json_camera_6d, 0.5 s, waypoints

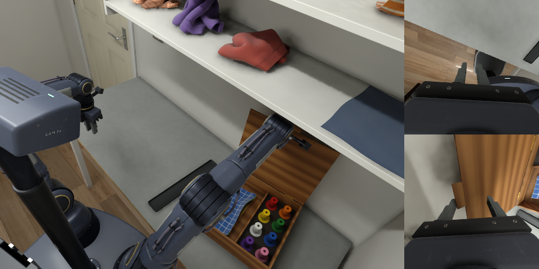R 303 -12 945, 40 2 92, -44 88 17, 73. L -460 -22 1084, -10 70 70, 87 40 -28, 23. Base. Camera 1835, 10 -70 -70
{"right": {"position": [0.303, -0.012, 0.945], "rotation": [0.805, 0.474, -0.357, -0.442, 0.880, 0.173], "gripper": 0.073}, "left": {"position": [-0.460, -0.022, 1.084], "rotation": [0.477, -0.586, 0.655, 0.873, 0.401, -0.277], "gripper": 0.023}, "base": [0.000, 0.000, 0.000]}

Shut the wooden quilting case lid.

{"right": {"position": [0.291, -0.001, 0.933], "rotation": [0.805, 0.474, -0.357, -0.442, 0.880, 0.172], "gripper": 0.073}, "left": {"position": [-0.460, -0.022, 1.084], "rotation": [0.477, -0.586, 0.655, 0.873, 0.401, -0.277], "gripper": 0.023}, "base": [0.000, 0.000, 0.000]}
